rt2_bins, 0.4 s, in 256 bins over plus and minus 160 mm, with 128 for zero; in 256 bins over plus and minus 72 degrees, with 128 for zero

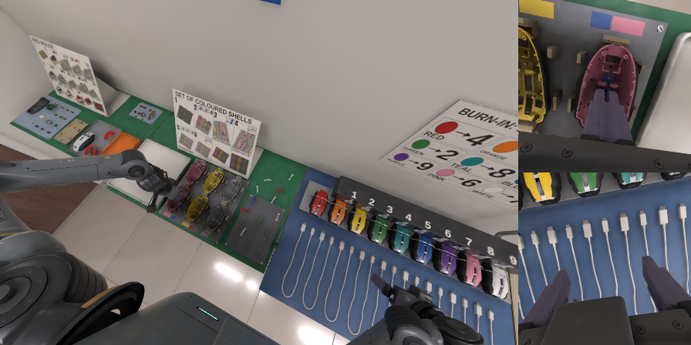R 296 -403 147, 34 0 -94, 0 -100 0, 94. L 257 448 42, 0 0 -100, 1 100 0, 4. Base. Head 25 66. Camera 214 25 794, 37 17 -91, 42 -91 0

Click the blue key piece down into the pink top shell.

0 128 128 128 128 128 128 0 120 125 130 128 128 128 236 128 128 128 128 128
